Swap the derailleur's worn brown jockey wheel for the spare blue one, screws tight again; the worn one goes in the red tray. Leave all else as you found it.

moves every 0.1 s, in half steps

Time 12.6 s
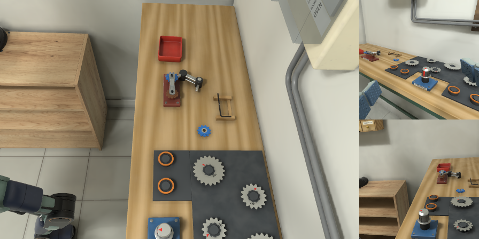C557 R447649260582507558557469424138e380557229

hold
B503503500
B511509500
B521517500
B529524500
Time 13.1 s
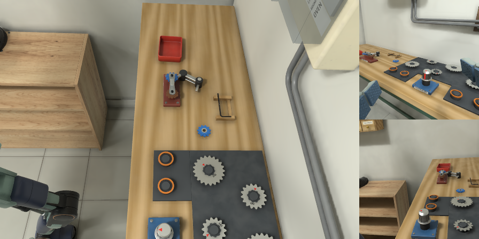C557 R453649265582507558557469424138e385557233

B534528500
B535529500
B531527500
B525522500
B517514500
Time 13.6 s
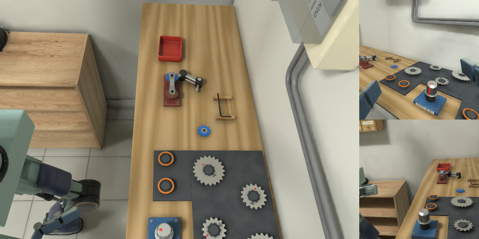C557 R470649280581507558557469424138e402557248

hold
hold
hold
hold
hold
hold
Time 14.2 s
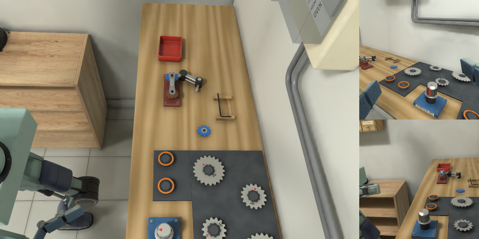C557 R470649280582507558557469424138e403557249

R504500511494496499500
R512500526488490498500
R523498548480484497500
R531498565473478494500
R538498582467470493500
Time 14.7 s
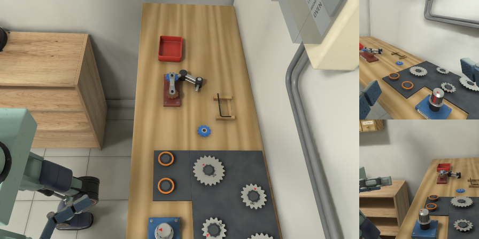C557 R474649287576512564562460433138e408552254

R543498593461466492500
R546498598457466492500
R546498600457464492500
R544498599459464492500
R542500597459462490500
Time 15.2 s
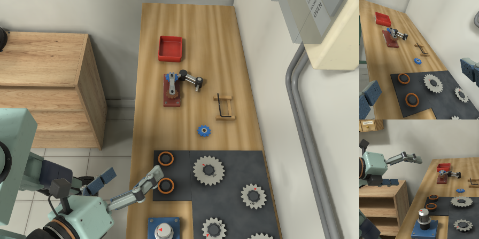C557 R487648316552537577574435482138e420540273

R539502595459460488500
R535502592460460486500
R532502588462458484500
R528504585464456485500
R524508582466456485500
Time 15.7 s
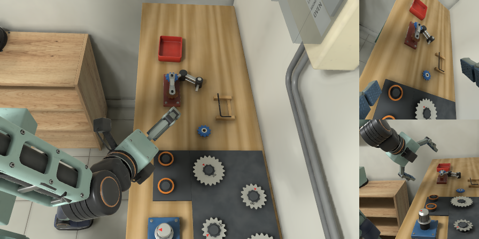C557 R497650340527561575561429536138e427535291

R519510578468454483500
R514510573470452483500
R512512570472452484500
R508514568474450484500
R505514563476450482500
